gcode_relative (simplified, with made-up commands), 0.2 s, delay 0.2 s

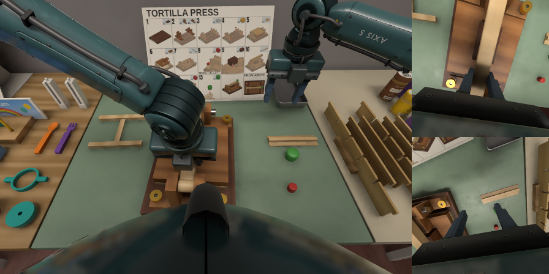R 520 -197 154, 0 0 -100, -6 -100 0, 62. L 347 35 126, 26 -1 -96, -6 -100 0, 29. Base. Head 0 51. Camera 106 0 501, 63 0 -78, 0 -100 0

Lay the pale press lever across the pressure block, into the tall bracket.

T2 G91 G1 X0.3 Y0.0 Z-0.5 A0.0 B0.2 C0.0 S42.5
